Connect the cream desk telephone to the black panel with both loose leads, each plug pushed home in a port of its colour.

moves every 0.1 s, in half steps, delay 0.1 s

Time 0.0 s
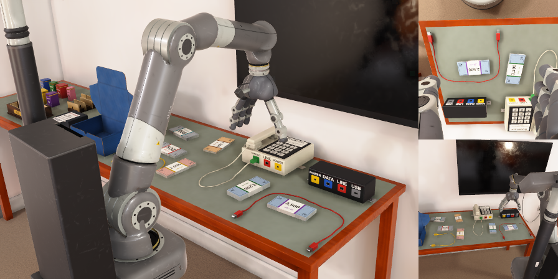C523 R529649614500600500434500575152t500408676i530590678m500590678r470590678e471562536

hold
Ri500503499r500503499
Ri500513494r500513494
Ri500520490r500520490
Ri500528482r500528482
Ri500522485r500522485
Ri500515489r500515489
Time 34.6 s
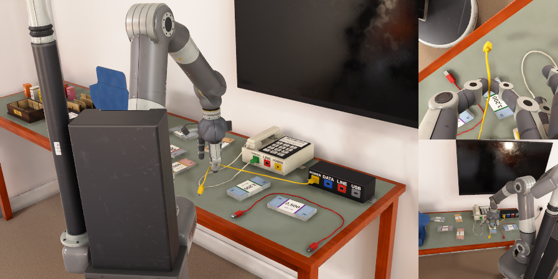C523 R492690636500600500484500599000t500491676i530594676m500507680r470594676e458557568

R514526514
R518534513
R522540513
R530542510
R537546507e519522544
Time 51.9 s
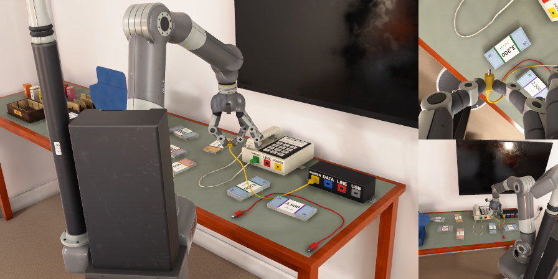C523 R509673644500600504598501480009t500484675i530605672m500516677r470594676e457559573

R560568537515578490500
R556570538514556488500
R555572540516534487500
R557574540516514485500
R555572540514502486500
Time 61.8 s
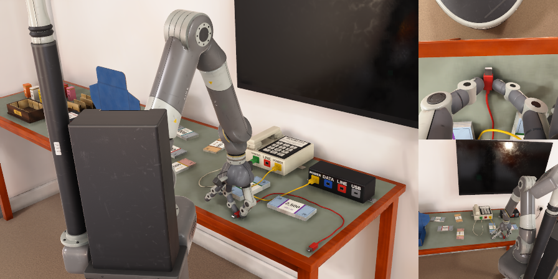C523 R510719610501600499434501575011t500481676i530621660m500516678r470621661e480564571

Rt500533481i500493505m500452467r500493505
Ri500494504m500452468r500492506
Ri500497502r500492505
R504498501500506500500t500531483i500499500r500492505
R512490502500514502500r500492505
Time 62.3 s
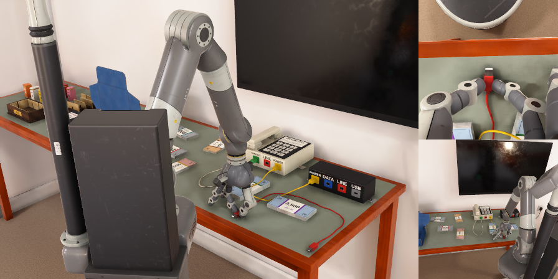C523 R510719610501600499435501576009t500483675i530606671m500515677r470610668e481564571

R527474504499530504500i500502498r500492505
R545458503497550505500r500492504
R560448507497568507500
R572444507497580509500
R578444508500586510500r500495502
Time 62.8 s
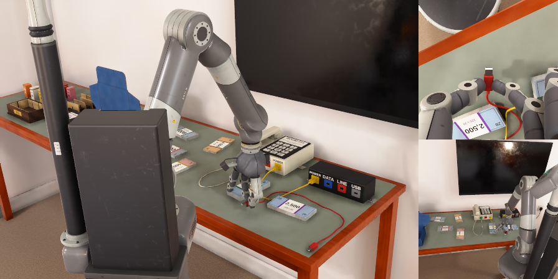C523 R521709611495600498475501597009t500483675i530602674m500515677r470599674e480563569

R578448508501588510500
R578460506501588510500
R576474507503586508500
R576488507505586507500
R576496507507588507500
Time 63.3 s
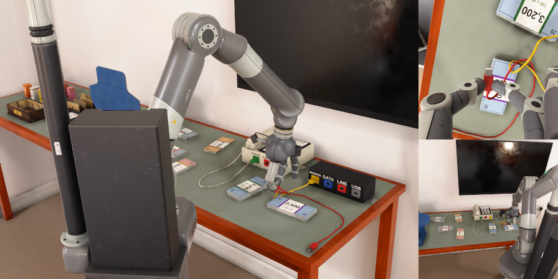C523 R545698614488599509563501577009t500483675i530602674m500515677r470595676e487566570

R576500507509588505500
R576500507509586503500
R574500507510586500500
R574502507510588499500
R572508505510588497500
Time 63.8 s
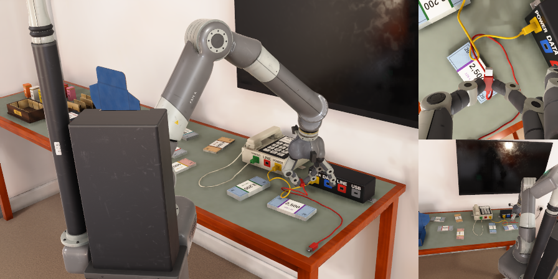C523 R564698616497597523599501512009t500483675i530602674m500515677r470595676e493570572

R572518507509588495500
R566530510509582495500
R560540509507572495500
R547538505505556493500
R529528504503538493500
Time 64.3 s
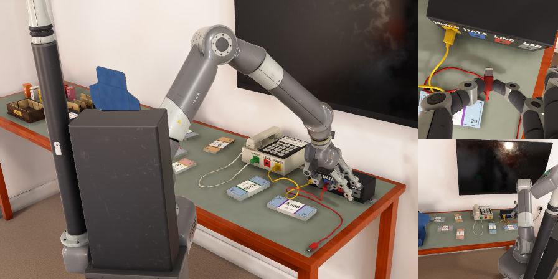C523 R584706618520595524577500436009t500483675i530602674m500515677r470595676e496577583

R514516502501520496500
hold
hold
hold
R498500502
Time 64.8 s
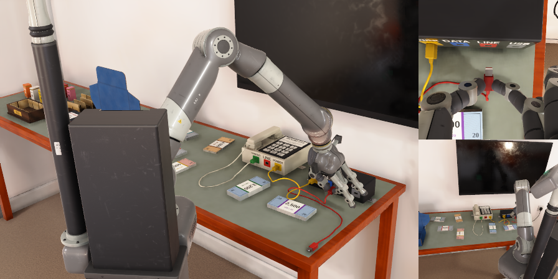C523 R586708618523595523571500429009t500483675i530602674m500515677r470595676e497578585

hold
Rt500532482i500508495r500515492
Rr500520488
Ri500508495r500520488
Ri500508494r500518487
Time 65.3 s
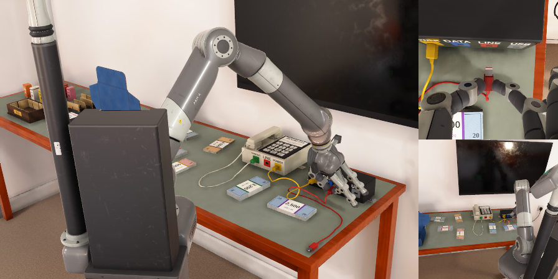C523 R586708618523595523571499429009t500483675i530607671m500515677r470609668e497578586

Ri500508494
Ri500508494r500509492
hold
Ri500507494
hold
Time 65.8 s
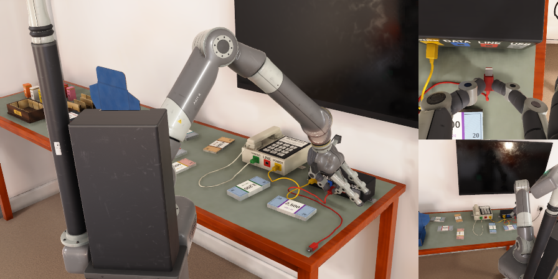C523 R586708618523595523571499429009t500483675i530615665m500515677r470625656e497578585

hold
R510506511491500507500
R519514521480500517500
R527520528475500522500
R527520528475502522500
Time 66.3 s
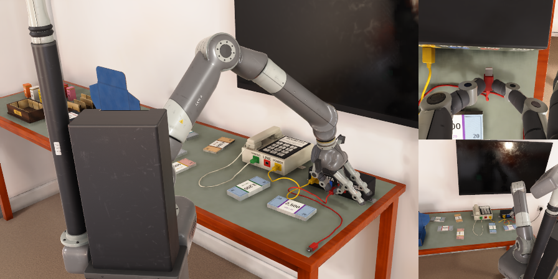C523 R589710621515598514571499430009t500483675i530613666m500515677r470626655e498584592

R521516521479502519500
R515512516486500512500
R510504511493500505500
R507500509
R507500507
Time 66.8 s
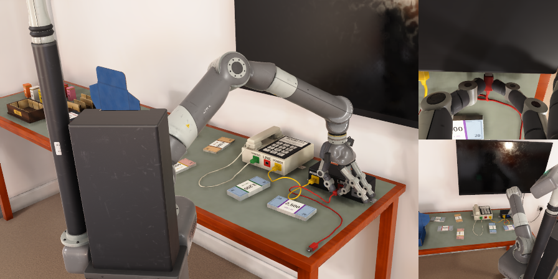C523 R593713626503600499570497429009t500483675i530613666m500515677r470626655e506601602

R507500507
R507500509i500508494
R505502507
R505500505
Ri500507494
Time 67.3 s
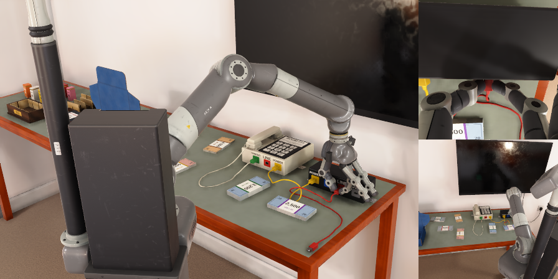C523 R595713627503600499570497429009t500483675i530618663m500515677r470626655e507602603

Ri500507494
Ri500507494
hold
R507500509
R512500512
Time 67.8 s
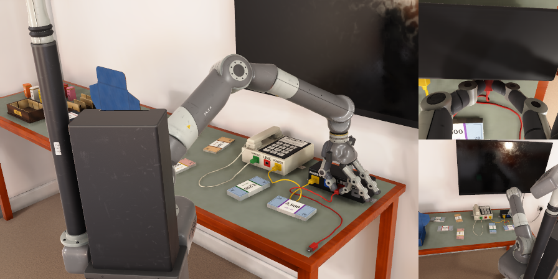C523 R595713628503600499570497429009t500483675i530626656m500515677r470626655e507603603

R514500514
R517500516
R517502518
R515502516
hold
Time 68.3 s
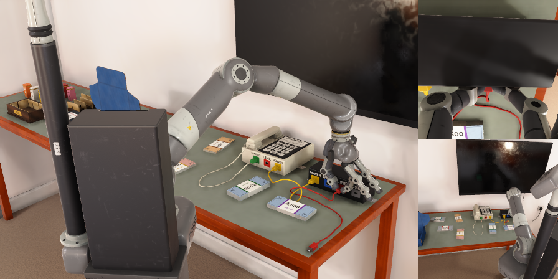C523 R596713629502600498570498429009t500483675i530627655m500515677r470626655e509606603

R514500514
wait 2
R507500507t500517492m500473487
R500500500t500499500m500499500
R498500500t500498500m500501500
Rt500498500m500502500
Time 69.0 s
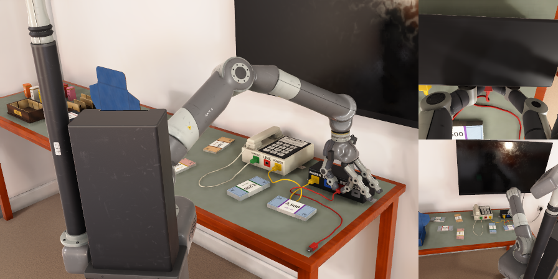C523 R596713629503600499570497429012t500482675i530627655m500517678r470626655e508604603

Rt500497500m500502500
R500502500t500492500m500507499
Rt500492501i500499501m500508500r500499501
hold
Ri500498501m500503501
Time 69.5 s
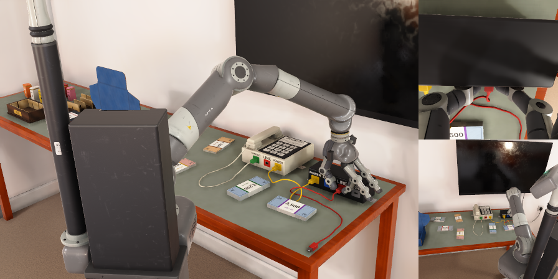C523 R596713629503600499571497429026t500475675i530626655m500524678r470625656e508604603

R502500498i500499501
Rr500500501
Rm500499500
hold
hold
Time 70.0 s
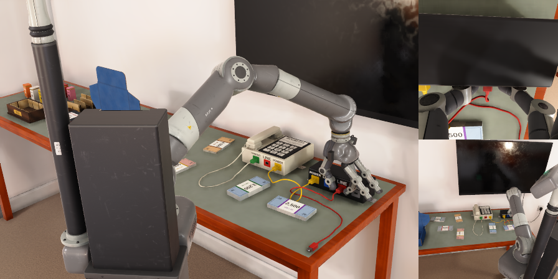C523 R596713629503600499570497429030t500473676i530625656m500526678r470626656e508604603

R498492500
R498482498500496500500
R494468489500484500500
R490460475500470502500
R482460460500450502500
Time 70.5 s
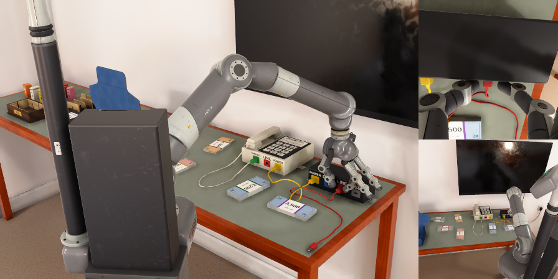C523 R595708627503600499576497436029t500473676i530625657m500526678r470625657e506599600

R476468449500432502500
R471482440500420502500
R470494434498414502500
R468498434498412502500
R468498434500412502500
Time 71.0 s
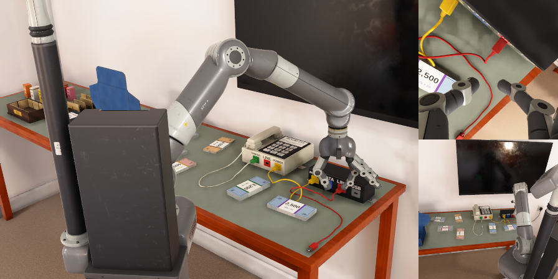C523 R588703611502600501600498502029t500473676i530625657m500526678r470625657e504584585

R470498434498412502500
R470500434498414502500
R468500436498414502500
R468500434498412500500
R468500434498412500500
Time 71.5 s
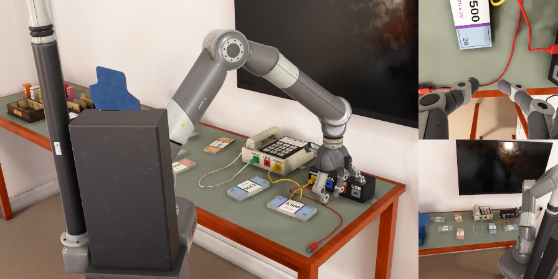C523 R579702593500600501564499577029t500473676i530625657m500526678r470625657e502574569

R468500434498412502500
R470500434498412502500
R470500434498414500500
R468502434498414500500
R468506436498414500500
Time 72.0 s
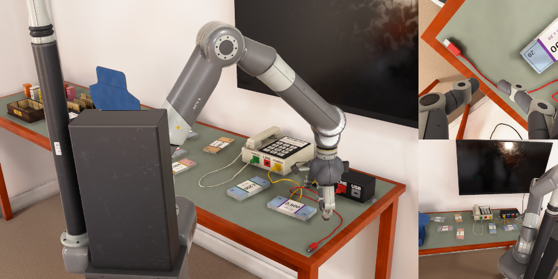C523 R572702576500600500493500600029t500473676i530625657m500526678r470625657e499569557

R473516441500422500500
R476526451500434500500
R485526466498454500500
R491518479498472500500
R495510491500488500500
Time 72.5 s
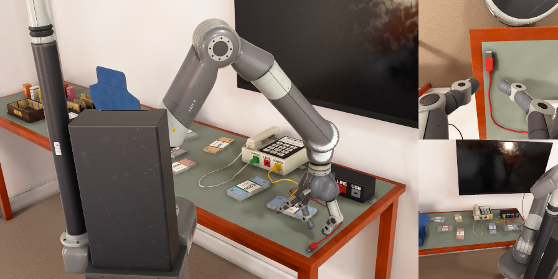C523 R565707562501600499432501573029t500473676i530625657m500526678r470625657e497567547

R497502496500498500500
R500500500
hold
hold
hold
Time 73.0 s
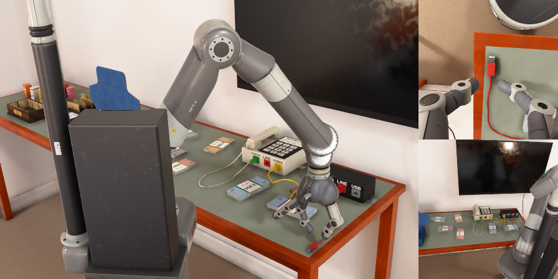C523 R564709560501600499428501569029t500473676i530625657m500526678r470625657e498567547

R500498502
hold
hold
hold
R494512499
R489526496
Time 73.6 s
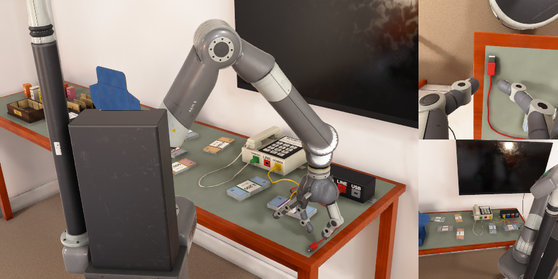C523 R564709561501600499428501569029t500473676i530625657m500526678r470625657e498567547

R489534496
R489536496
R493532497
R498522498
R500514498
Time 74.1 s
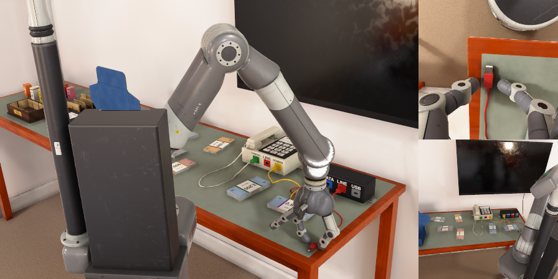C523 R562718560501600499428501569029t500473676i530625657m500526678r470625657e503570547

R500508500
R500504500
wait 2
Rt500505500m500496500
R500504500
hold
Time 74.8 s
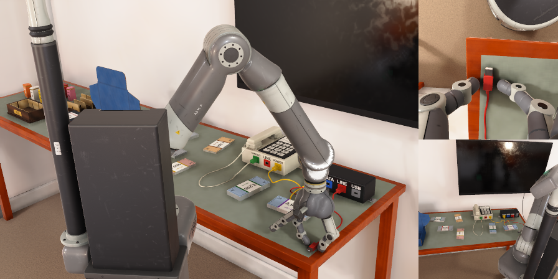C523 R562719560501600499428501569027t500474676i530625657m500524678r470625657e504571547

Rt500505500m500496500
Rt500505500m500496500
Rt500505500m500496500
Rt500505500m500496500
Rt500505500m500496500
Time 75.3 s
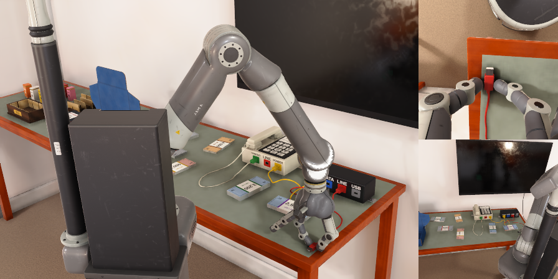C523 R562719559501600499428502569016t500479676i530625657m500519678r470625657e503570547

Rt500505500m500496500
Rt500506498i500499501m500492497
Rt500519492i500496503m500473487r500496503
R498506500t500530484i500493506m500457474r500493506
Rt500533481i500492506m500453469r500493506
Rt500534481i500492506r500492506
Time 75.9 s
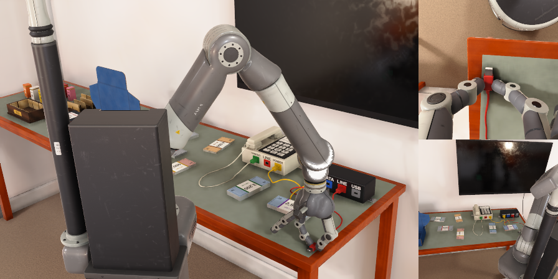C523 R562719559501600499428502569009t500483675i530620661m500515677r470620661e503571547

R497502505500502502500t500533482i500492506r500492506
R494490515500510502500i500492505m500453469r500492506
R490474528500522502500t500532482i500492505r500492505
R484446553499542504500i500492505r500492505
R479426578495560507500i500492505r500492505
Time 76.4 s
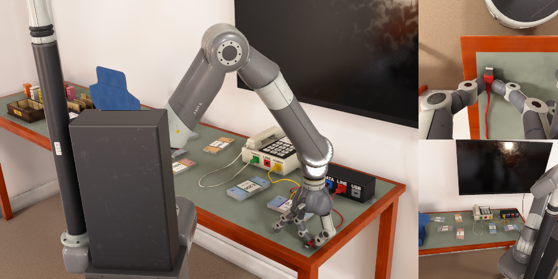C523 R561716563500600499434501575009t500483675i530609669m500515677r470610669e501569549

R474414599495576507500i500492505r500492504
R470412612497586509500i500492504
R469410614498590510500
R469412614500590512500i500496502r500495502
R469414614502590512500i500497501
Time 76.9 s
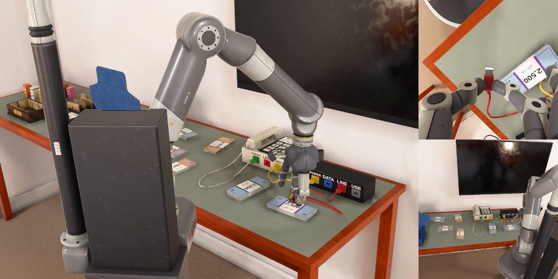C523 R553693589492600498502502600009t500483675i530598675m500515677r470599674e487563560

R468418612503590510500
R470438608505588509500
R469462604507584509500
R471488600507580507500
R472508595509576505500
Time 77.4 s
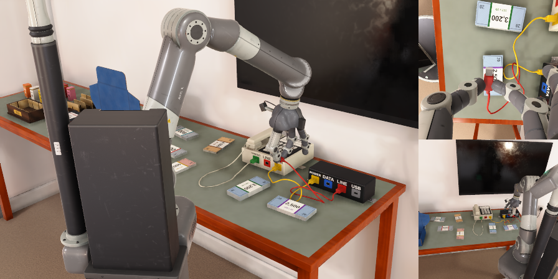C523 R544674620487599511576503565009t500483675i530595676m500515677r470595676e479561565

R472528593509574503500
R473548589508574501500
R473562589510572500500e495512537
R473566587510570499500e495516545
R474566581508566497500
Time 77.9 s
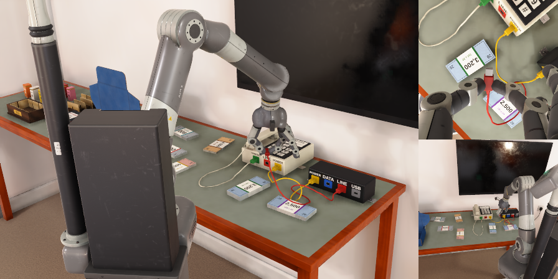C523 R536683647497597524600504498009t500483675i530595676m500515677r470595676e476563574

R473568579508564497500
R475572579507564495500
R477572576507562495500
R481558560507546495500
R489540536503530495500
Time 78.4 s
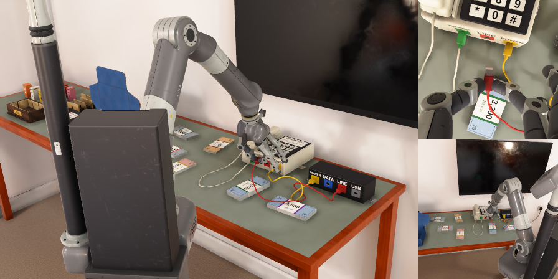C523 R529704671516595526578504437009t500483675i530595676m500515677r470595676e467574598

R498520516501516496500
R499508504502504498500
hold
hold
hold
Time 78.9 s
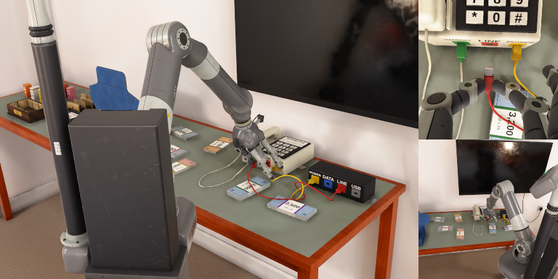C523 R528707674521594526571504430009t500483675i530595676m500515677r470595676e465576602

Ri500513493r500514493
Ri500520489r500520488
Ri500520488r500520488
Ri500518487r500519486
Ri500514489r500513490
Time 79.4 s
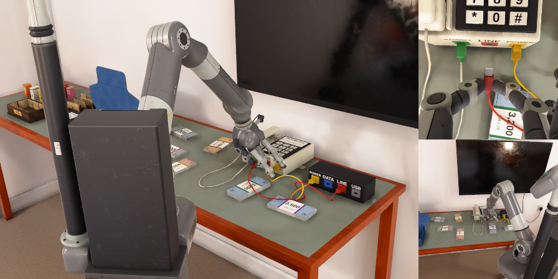C523 R528708674521594526571504430009t500483675i530614665m500515677r470615665e465576602

Rr500509492
hold
Ri500502498
hold
hold
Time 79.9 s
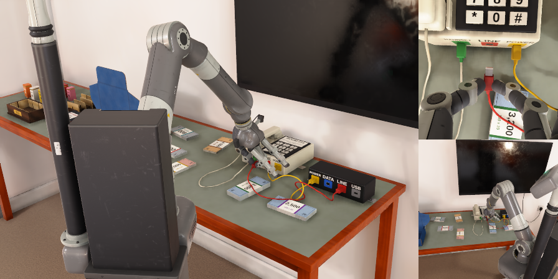C523 R528708674521594526571504430009t500483675i530626656m500515677r470626655e465576602

R510506513491500509500
R522514523482500517500
R529522530477498522500
R529520528475498524500
R524516523479500519500
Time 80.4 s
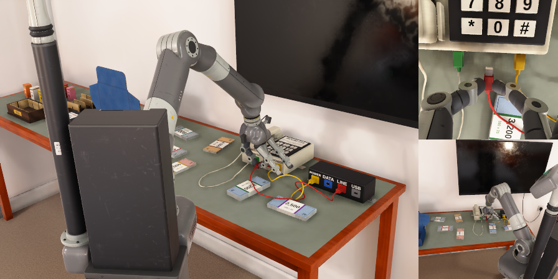C523 R532711679508599512571503430009t500483675i530626655m500515677r470626655e470584609

R515512518486500514500
R510504511
R509500507
R507500507
R505500509
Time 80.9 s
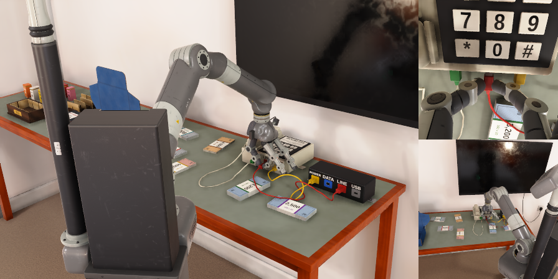C523 R536713683499600503571503430009t500483675i530626655m500515677r470626655e478596617

R505500507
R507500505
hold
hold
hold
R507500507
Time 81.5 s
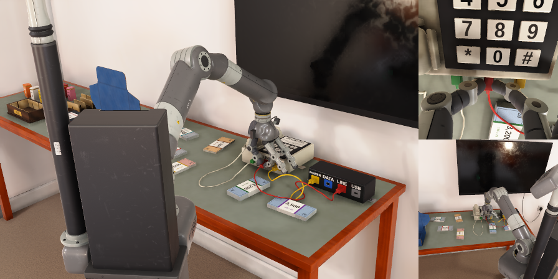C523 R537713684499600503571503430009t500483675i530626655m500515677r470626655e479597617

R512500512
R514500514
R517500516
R517502516
R514500514
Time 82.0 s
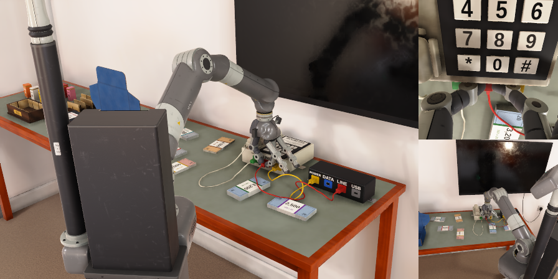C523 R538713685499600503571503430009t500484675i530626655m500515677r470626655e480600618

R514500514
hold
hold
R507500507t500517493m500473488
R500500500t500499500m500499500
R500502500t500499500m500501500
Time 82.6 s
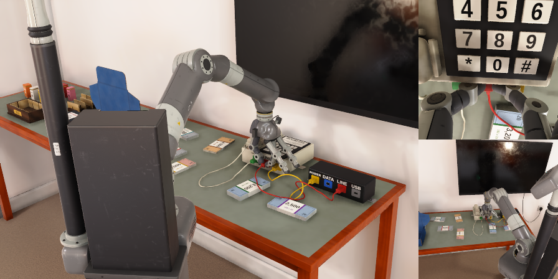C523 R538713685499600503571503430009t500484675i530626655m500516677r470626655e480600618

Rt500498500m500502500
Rt500497500m500503500
R500498498t500493500m500506500
R497488496t500491500i500499501m500507500r500499501
R493474493t500493500
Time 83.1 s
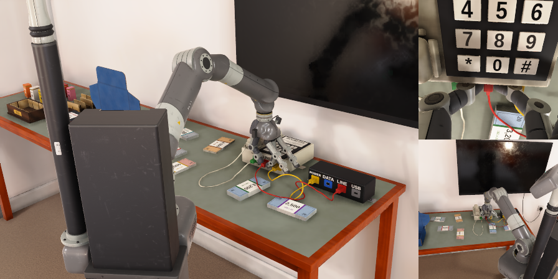C523 R538713685499600503571503430018t500479675i530626655m500520678r470626655e480599618

R485452484498500500500
R478434477i500499501r500499501
R472424474496500499500
R469422470
R472424474
